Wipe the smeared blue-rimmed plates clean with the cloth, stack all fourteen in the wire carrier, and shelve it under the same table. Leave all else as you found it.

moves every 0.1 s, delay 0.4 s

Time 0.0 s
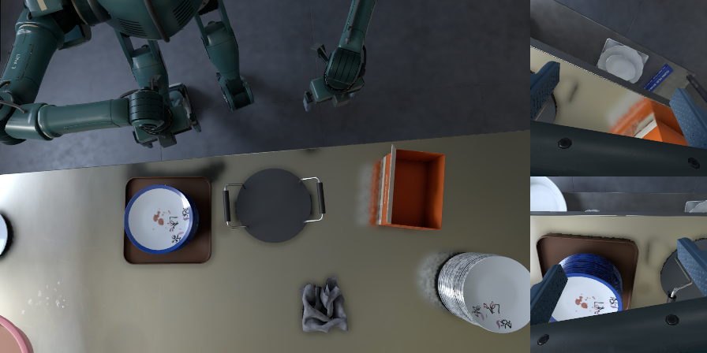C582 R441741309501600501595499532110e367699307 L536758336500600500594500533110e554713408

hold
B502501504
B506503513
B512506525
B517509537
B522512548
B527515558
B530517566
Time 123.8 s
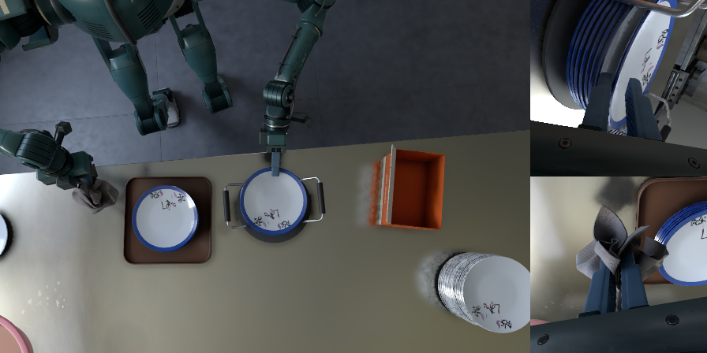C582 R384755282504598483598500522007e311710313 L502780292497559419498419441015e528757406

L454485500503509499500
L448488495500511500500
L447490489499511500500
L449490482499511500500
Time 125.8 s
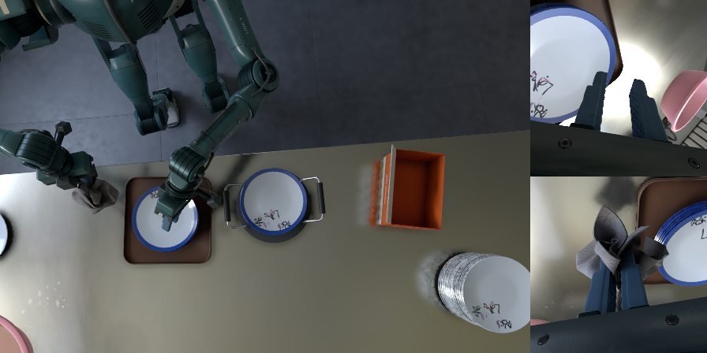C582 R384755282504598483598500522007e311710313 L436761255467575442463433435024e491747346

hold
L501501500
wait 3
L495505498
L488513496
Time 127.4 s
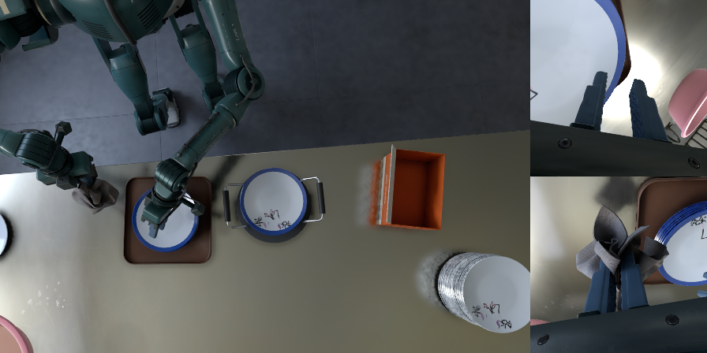C582 R384755282504598483598500522007e311710313 L422778251466573441463432437024e480754344

L506504511
L509504513501500500500
L510505514
L510505514
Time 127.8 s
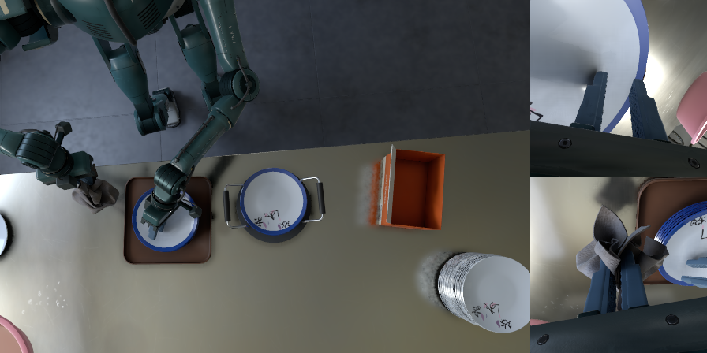C582 R384755282504598483598500522007e311710313 L420787250466572440463431438023e478758345

L508504513
L504497511
L500488510501500500500
L496475511499500501500
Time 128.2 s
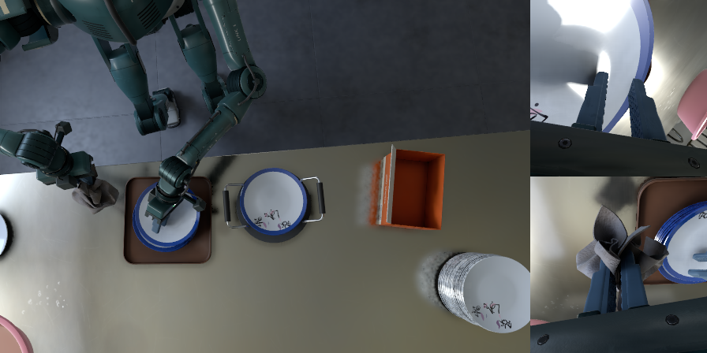C582 R384755282504598483598500522007e311710313 L423786255465572440463430438022e483760348

L497468515497500501500
L506476524494500503500
L517487533492500505500
L525496538490500506500
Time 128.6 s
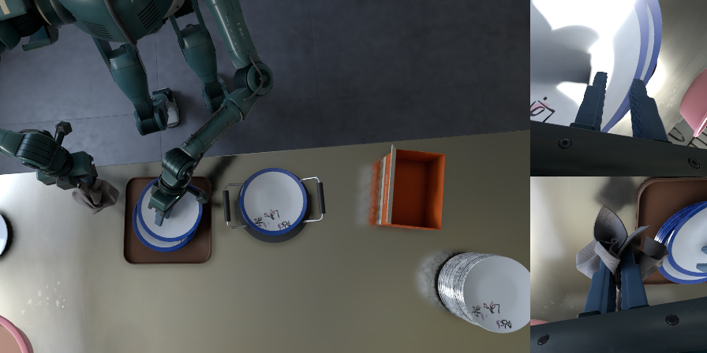C582 R384755282504598483598500522007e311711313 L424784260465572440463431438024e487761350

L527500540489500507500
L527504540489500507500
L526506536489500506500
L521515522491501505500
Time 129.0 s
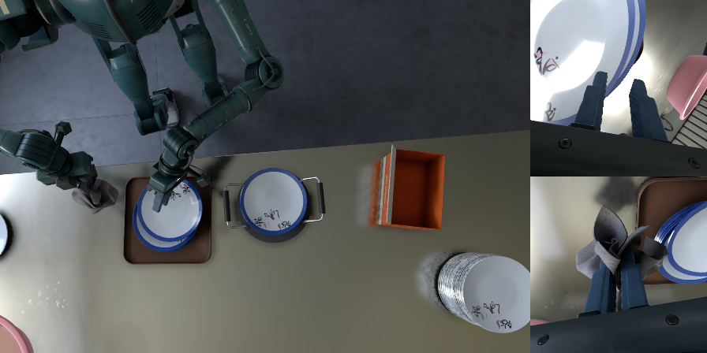C582 R384755282504598483598500522007e311710313 L427774270462565434467424444024e496763357

L514524507493501505500
L505524493495500503500
L498519487
L494513485499500501500
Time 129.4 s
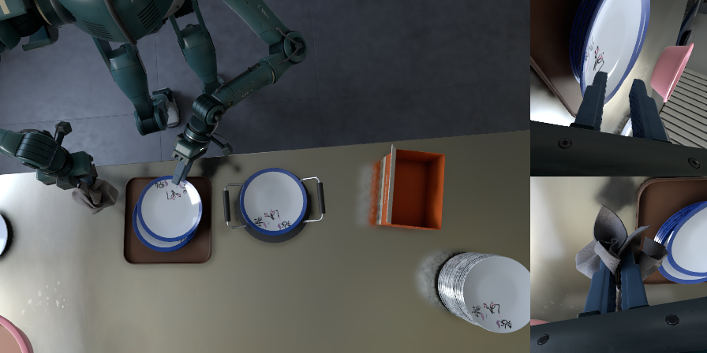C582 R384755282504598483598500522007e311710313 L438775287457549424475413458024e511771379

L493509487
L495505493
hold
hold
